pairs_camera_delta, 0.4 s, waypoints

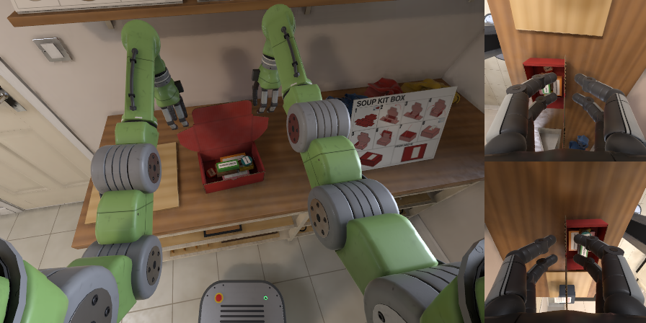R 70 -196 734, -10 60 79, 25 79 -56, 26, tips 18 -21 147, 18 21 147, -18 21 147, -18 -21 147. L -207 -138 694, 11 56 82, -25 -79 57, 26, tips 18 21 147, 18 -21 146, -18 -21 146, -18 21 146. Base. Head 0 55. Camera 746, 0 -57 -82

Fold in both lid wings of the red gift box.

R: position x=+0 y=+6 z=+8 rotation rx=-0.2 ry=-0.1 rz=+0.1 grip=-10 thumb thumb_x=+0 thumb_y=+5 thumb_z=+0 index index_x=+0 index_y=-6 index_z=+0 middle middle_x=+0 middle_y=-5 middle_z=+0 ring ring_x=+0 ring_y=+5 ring_z=+0 | L: position x=+1 y=+7 z=+8 grip=-8 thumb thumb_x=+0 thumb_y=-5 thumb_z=+0 index index_x=+0 index_y=+4 index_z=+0 middle middle_x=+0 middle_y=+4 middle_z=+0 ring ring_x=+0 ring_y=-4 ring_z=+0 | base forward=+0 left=+0 turn_left=+0.0
